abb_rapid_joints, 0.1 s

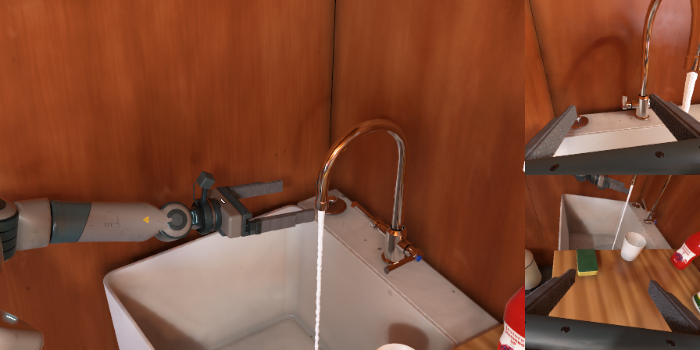R joints 49 40 -27 126 -98 80 -9, 566 -104 176, 31 74 -60, 94 -32 10, 128. L joints 61 69 -75 82 -58 -9 -32, 818 557 102, 99 -12 -12, -10 -99 11, 128. Torso joints 687. Camera 20 -638 1122, 43 71 -55, 85 -53 -1
T_ROB_R: MoveAbsJ [49.3,40.1,-26.5,125.7,-97.5,80.4,-9.3], vmax, fine, tool0;
T_ROB_R: g_MoveTo 128.0;
T_ROB_L: MoveAbsJ [61.1,68.8,-75.5,81.9,-58.5,-9.5,-32.3], vmax, fine, tool0;
T_ROB_L: g_MoveTo 128.0;
Set_torso [686.6];

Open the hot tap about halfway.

T_ROB_R: MoveAbsJ [49.3,40.1,-26.6,125.6,-97.6,80.4,-9.4], vmax, fine, tool0;
T_ROB_L: MoveAbsJ [59.1,70.0,-73.1,83.3,-60.6,-9.0,-30.8], vmax, fine, tool0;
